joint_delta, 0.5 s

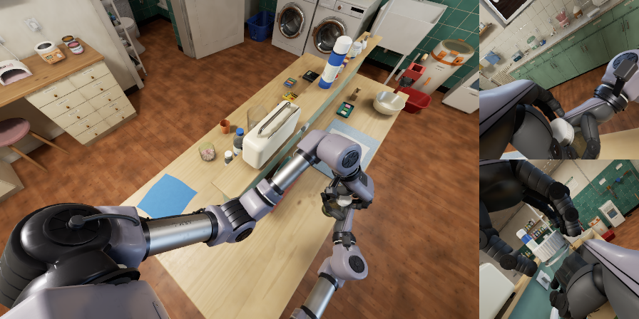R joints 13 -10 67 -95 39 162, 589 29 291, 18 97 -16, 98 -17 8, 0, tips 15 37 121, 21 53 122, 5 43 119, -11 48 120, -32 64 109. L joints 38 -12 80 -160 96 131, 576 -21 356, 0 0 -100, -47 88 0, 47, tips 15 -16 124, 23 -78 126, 5 -78 126, -13 -77 122, -34 -78 110. Torso joints 763. Base. Camera 204 51 921, 34 39 -86, 75 -66 0

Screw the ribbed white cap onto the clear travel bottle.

R500500500499499501500t499515495i500493498m500497498r500498499l499499500 L501500499501501497486t500492500i499507500m500508500r500507500l501505500 B500500500
